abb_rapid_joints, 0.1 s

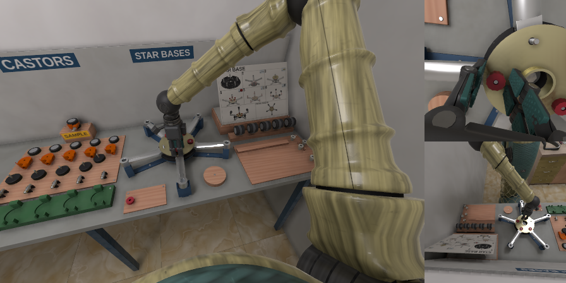R joints 132 23 34 110 -57 -49 165, 694 -116 92, 0 0 -100, 94 -35 0, 40. Torso joints 577. Base. Head -24 42. Camera 127 -34 625, 68 -30 -66, -40 -91 0
MoveAbsJ [132.3,22.8,33.8,110.3,-56.6,-49.2,165.3], vmax, fine, tool0;
g_MoveTo 40.3;
Set_torso [576.7];
Set_base [0.0,0.0,0.0];
Set_head [-23.9,41.5];

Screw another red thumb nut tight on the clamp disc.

MoveAbsJ [132.4,22.9,33.9,110.3,-56.5,-49.3,165.0], vmax, fine, tool0;
Set_head [-23.8,41.5];
